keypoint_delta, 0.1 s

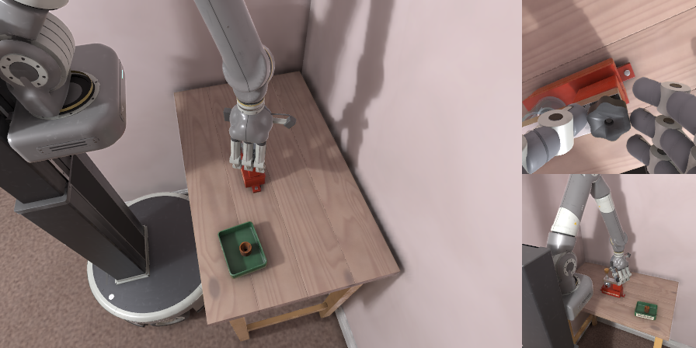R -23 660 504, 0 100 0, -20 0 -98, 38, tips 0 -32 176, 30 29 178, 0 30 178, -30 29 178. Camera 798, 0 83 55, 100 0 0

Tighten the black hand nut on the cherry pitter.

R500500500498500490502500511t500505500i500495500m500494500r500495500
